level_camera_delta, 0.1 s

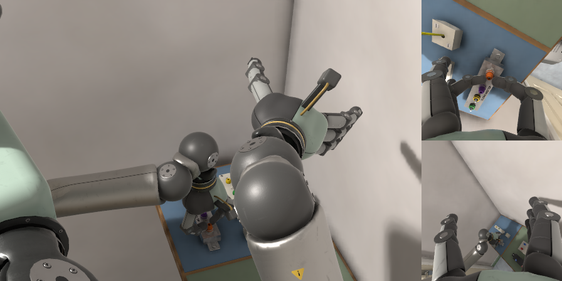R 126 557 698, 27 29 92, 84 40 -38, 126, tips 0 -75 145, 23 74 147, 0 74 147, -23 74 147. L 1 1088 915, 7 100 5, -78 9 -63, 8, tips 0 9 127, 23 -79 145, 0 -17 130, -23 -78 145. Base. Camera 1902, 1 67 74, 100 -1 0

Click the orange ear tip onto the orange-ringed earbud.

R500500500500500500500 L500492499500500500506t500504500i500499499m500497500r500498499 B500500500
